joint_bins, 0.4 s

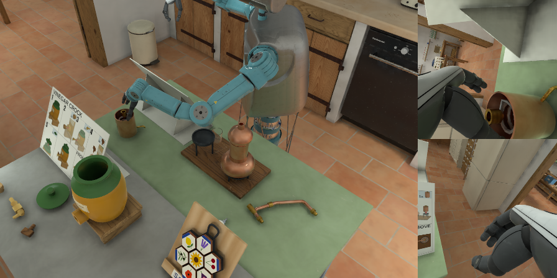R joints 75 53 -32 114 70 -95 49, 523 -252 350, 0 26 -96, 100 1 1, 28, tips 15 25 124, 22 69 125, 4 68 125. L joints 63 32 -40 72 67 -62 -59, 673 230 134, 40 14 -91, -35 94 -1, 96, tips 15 11 122, 21 -106 123, 4 -108 123. Torso joints 254. Base. Camera 185 1433 1184, 6 -71 -71, -100 -9 0

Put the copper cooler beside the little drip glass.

128 128 128 128 128 128 128 75 128 128 128 128 128 128 128 128 128 127 118 127 102 131 140 108 229 128 123 129 128 132 129 128 130 129 128 128 128 128
